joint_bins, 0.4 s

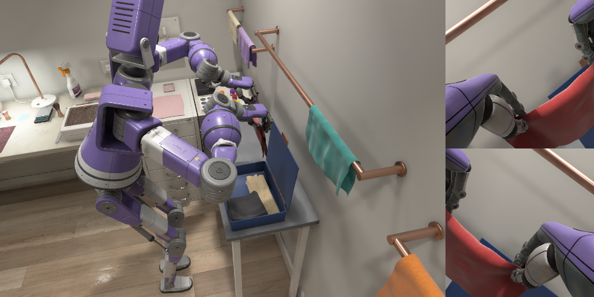R joints 92 48 -75 138 25 -85 75, 479 -82 1052, 35 6 -94, 92 15 35, 0, tips 15 39 124, 21 53 126, 4 53 125, -12 51 121. L joints 102 51 -86 138 26 -81 82, 478 88 1052, 35 -6 -94, -92 14 -35, 0, tips 15 -41 124, 21 -55 125, 3 -51 125, -12 -53 121. Torso joints 460. Base. Camera 232 -979 1757, 8 75 -65, 99 -16 -6

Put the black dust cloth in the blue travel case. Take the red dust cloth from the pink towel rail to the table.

128 129 128 128 128 129 128 0 128 128 128 128 128 128 128 128 128 128 128 128 128 127 128 127 128 128 128 0 128 128 128 128 128 128 128 128 128 128 128 128 128 128 181 128
